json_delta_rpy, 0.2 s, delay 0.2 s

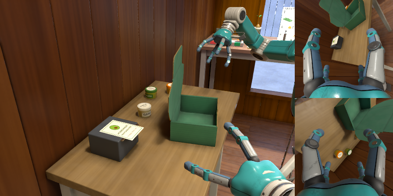R 411 -323 189, 43 53 -73, 89 -12 44, 118, tips 0 -66 124, 66 0 124, 0 66 124, -66 0 124. L 451 354 170, 39 -87 -30, -92 -35 -17, 126, tips 0 73 123, 73 0 123, 0 -73 123, -73 0 123. Base. Camera 539 741 486, 13 -90 -42, -99 -14 -2

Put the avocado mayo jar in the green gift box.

{"right": {"position": {"x": 38.3, "y": 1.1, "z": -16.8}, "rotation": {"roll": -3.1, "pitch": 1.7, "yaw": 0.4}, "grip": 0.67, "thumb": {"thumb_x": 0.0, "thumb_y": 9.3, "thumb_z": 2.7}, "index": {"index_x": -19.2, "index_y": 0.0, "index_z": 1.7}, "middle": {"middle_x": 0.0, "middle_y": -19.2, "middle_z": 1.7}, "ring": {"ring_x": 19.2, "ring_y": 0.0, "ring_z": 1.7}}, "base": {"forward": 0.3, "left": 0.0, "turn_left": 0.0}}
